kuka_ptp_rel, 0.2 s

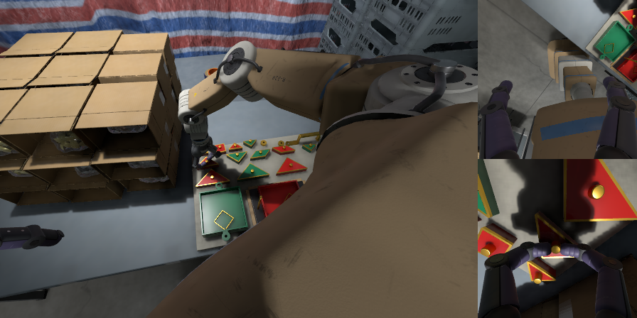R joints 76 16 -128 54 -47 11 44, 447 -283 42, 0 0 -100, -6 100 0, 9, tips 0 -15 129, 0 10 130. L joints 134 18 -83 120 -84 45 -72, 254 128 480, 0 0 -100, 0 -100 0, 126, tips 0 75 146, 0 -74 147. Torso joints 600. Base. Head -48 56. Camera 65 -53 707, 37 -42 -83, -74 -67 0

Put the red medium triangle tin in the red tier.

R: PTP_REL {A1 4.40, A2 4.03, A3 2.29, A4 9.00, A5 -3.38, A6 -3.00, A7 2.52}
R: GRIP(0.0)
L: PTP_REL {A1 0.01, A2 -0.01, A3 0.03, A4 0.03, A5 0.01, A6 0.01, A7 0.05}
